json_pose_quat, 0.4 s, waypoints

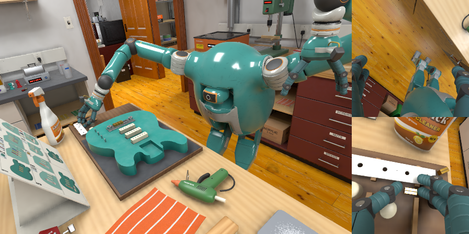R 525 -549 900, 60 -28 -75, -12 -96 26, 23, tips 0 -21 146, 12 19 146, -12 19 147. L 286 380 1134, 0 1 -100, 50 -87 0, 126, tips 0 75 145, 12 -74 147, -12 -74 147. Base. Camera 959 437 1397, -67 -57 -48, -60 79 -11
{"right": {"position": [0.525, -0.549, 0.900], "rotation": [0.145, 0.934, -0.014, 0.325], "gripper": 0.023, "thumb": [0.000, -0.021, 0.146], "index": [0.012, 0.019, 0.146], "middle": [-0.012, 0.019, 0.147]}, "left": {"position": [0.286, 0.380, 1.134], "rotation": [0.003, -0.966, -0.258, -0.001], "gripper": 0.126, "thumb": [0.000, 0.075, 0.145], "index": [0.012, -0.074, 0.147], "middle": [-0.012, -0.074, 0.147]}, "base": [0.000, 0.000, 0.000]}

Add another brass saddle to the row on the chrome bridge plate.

{"right": {"position": [0.525, -0.551, 0.897], "rotation": [0.148, 0.935, -0.014, 0.322], "gripper": 0.011, "thumb": [0.000, -0.017, 0.145], "index": [0.012, 0.010, 0.147], "middle": [-0.012, 0.016, 0.146]}, "left": {"position": [0.287, 0.380, 1.134]}}
